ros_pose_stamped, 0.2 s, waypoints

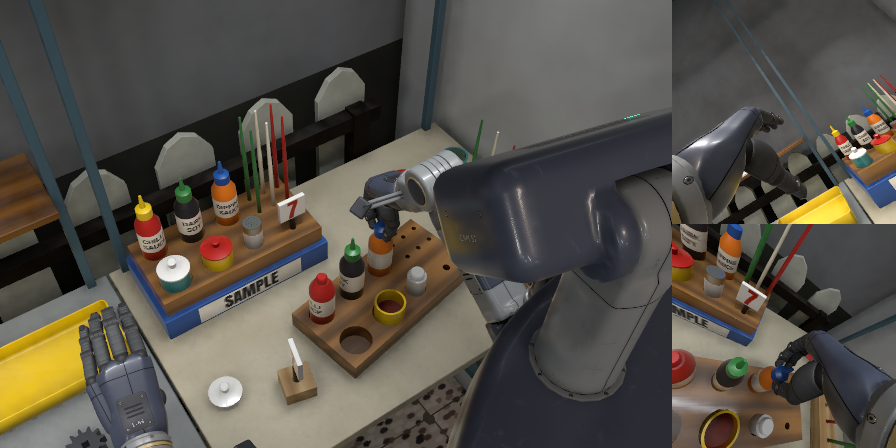R 424 -368 141, 1 0 -100, 87 -49 0, 17, tips 15 29 124, 24 61 126, 6 61 125, -10 42 56, -22 42 51. L 507 80 254, 75 -44 -50, -43 25 -87, 96, tips 15 12 123, 21 -106 124, 4 -106 125, -13 -107 122, -28 -104 102. Base. Camera 2 336 1070, 39 -54 -75, -81 -59 0
right_pose: {position: {x: 0.4243, y: -0.3682, z: 0.1413}, orientation: {x: 0.864, y: 0.504, z: 0.002, w: 0.001}}
right_gripper: {position: 0.0174}
right_thumb: {thumb_x: 0.0153, thumb_y: 0.0286, thumb_z: 0.1242}
right_index: {index_x: 0.0241, index_y: 0.0613, index_z: 0.1256}
right_middle: {middle_x: 0.0063, middle_y: 0.0607, middle_z: 0.1254}
right_ring: {ring_x: -0.0103, ring_y: 0.0423, ring_z: 0.0561}
right_little: {little_x: -0.0219, little_y: 0.0418, little_z: 0.0513}
left_pose: {position: {x: 0.5073, y: 0.0800, z: 0.2543}, orientation: {x: -0.432, y: 0.750, z: -0.434, w: 0.250}}
left_gripper: {position: 0.0960}
left_thumb: {thumb_x: 0.0150, thumb_y: 0.0120, thumb_z: 0.1231}
left_index: {index_x: 0.0211, index_y: -0.1057, index_z: 0.1242}
left_middle: {middle_x: 0.0040, middle_y: -0.1063, middle_z: 0.1253}
left_ring: {ring_x: -0.0125, ring_y: -0.1069, ring_z: 0.1216}
left_little: {little_x: -0.0281, little_y: -0.1044, little_z: 0.1022}
base: {forward: 0.0000, left: 0.0000, turn_left: 0.000}

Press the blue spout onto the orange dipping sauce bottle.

right_pose: {position: {x: 0.4238, y: -0.3681, z: 0.1417}, orientation: {x: 0.864, y: 0.504, z: 0.001, w: -0.001}}
right_gripper: {position: 0.0183}
right_thumb: {thumb_x: 0.0153, thumb_y: 0.0270, thumb_z: 0.1242}
right_index: {index_x: 0.0240, index_y: 0.0627, index_z: 0.1255}
right_middle: {middle_x: 0.0063, middle_y: 0.0621, middle_z: 0.1253}
right_ring: {ring_x: -0.0106, ring_y: 0.0422, ring_z: 0.0557}
right_little: {little_x: -0.0215, little_y: 0.0418, little_z: 0.0513}
left_pose: {position: {x: 0.5078, y: 0.0798, z: 0.2552}, orientation: {x: -0.432, y: 0.750, z: -0.434, w: 0.250}}
left_middle: {middle_x: 0.0040, middle_y: -0.1062, middle_z: 0.1253}
base: {forward: 0.0009, left: 0.0002, turn_left: 0.000}
